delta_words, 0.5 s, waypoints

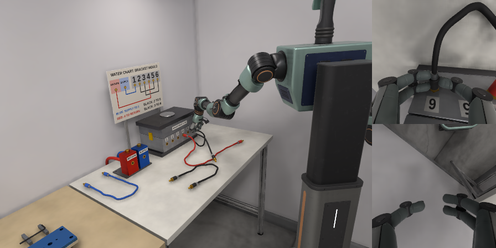R 781 546 1384, 1 93 37, -100 3 -5, 30, tips 0 -24 129, 12 23 130, -12 23 131. L 24 625 1600, -20 94 29, -63 10 -77, 11, tips 0 16 129, 12 -12 131, -12 -13 131. Base. Camera 689, -2 34 94, 100 6 0

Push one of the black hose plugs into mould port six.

R right 1 tipaway 0 open 1t500500500i500500500m500500500 L right 4 near 2 tipaway 0 open 10t500505500i500494500m500494500 B500500500
